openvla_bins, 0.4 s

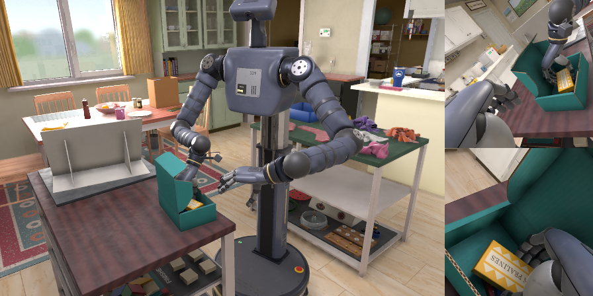R -132 201 1207, 2 94 34, -64 28 -71, 48, tips 15 13 124, 21 76 125, 4 76 125, -13 76 121, -28 73 109. L 44 143 973, -36 80 48, 84 51 -21, 71, tips 15 -4 125, 21 -90 126, 4 -90 125, -12 -91 121, -27 -91 108. Base. Camera 1468, -2 -94 -34

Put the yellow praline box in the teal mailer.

128 127 127 128 128 128 88 128 122 129 128 131 129 128 130 128 128 128 128 128 128 128 104 117 137 133 135 132 189 128 128 128 128 128 128 128 128 128 128 128 128 128 128 128 128 128 128
